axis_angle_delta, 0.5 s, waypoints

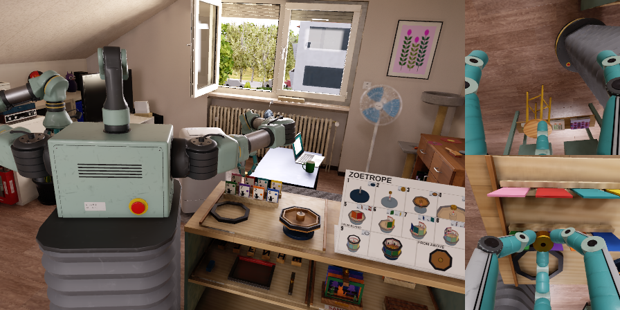R 534 -421 1009, -4 1 -100, -78 -63 2, 22, tips 0 -18 146, 17 10 146, -17 10 146. L 356 282 1161, 0 0 -100, 0 -100 0, 142, tips 0 82 147, 71 -41 147, -71 -41 147. Base. Camera -808 -203 1588, 93 -11 -34, -10 -99 6

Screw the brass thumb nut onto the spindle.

right position: -12.6 -7.9 0.0; rotation: 0.00 -0.03 1.00 3.9; gripper: 0.7; thumb: 0.0 1.0 -0.4; index: -1.3 -0.8 -0.6; middle: 1.2 -0.7 -0.6
left position: -0.1 -0.2 0.1; rotation: 0.98 0.03 -0.19 0.1
base: 0.0 0.0 0.0
